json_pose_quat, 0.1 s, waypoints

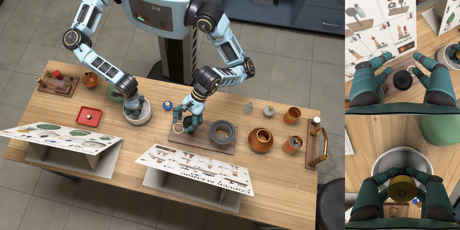R 429 48 69, 0 0 -100, -97 -24 0, 17, tips 19 -17 130, 19 16 131, -19 16 131, -19 -17 130. L 455 299 202, 58 -18 -79, -30 -95 0, 42, tips 19 29 131, 19 -29 131, -19 -30 131, -19 30 131. Base. Camera 801 476 1214, -33 -21 -92, -43 90 -5
{"right": {"position": [0.429, 0.048, 0.069], "rotation": [0.000, -0.787, 0.617, -0.002], "gripper": 0.017, "thumb": [0.019, -0.017, 0.130], "index": [0.019, 0.016, 0.131], "middle": [-0.019, 0.016, 0.131], "ring": [-0.019, -0.017, 0.130]}, "left": {"position": [0.455, 0.299, 0.202], "rotation": [0.049, 0.936, -0.142, 0.319], "gripper": 0.042, "thumb": [0.019, 0.029, 0.131], "index": [0.019, -0.029, 0.131], "middle": [-0.019, -0.030, 0.131], "ring": [-0.019, 0.030, 0.131]}, "base": [0.000, 0.000, 0.000]}

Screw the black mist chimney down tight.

{"right": {"position": [0.430, 0.048, 0.070], "rotation": [0.003, -0.472, 0.882, -0.002], "gripper": 0.002, "thumb": [0.018, -0.005, 0.126], "index": [0.019, -0.002, 0.123], "middle": [-0.019, -0.003, 0.123], "ring": [-0.019, 0.001, 0.123]}, "left": {"rotation": [0.049, 0.935, -0.144, 0.320], "index": [0.019, -0.030, 0.131], "ring": [-0.019, 0.031, 0.131]}, "base": [0.000, 0.000, -0.001]}
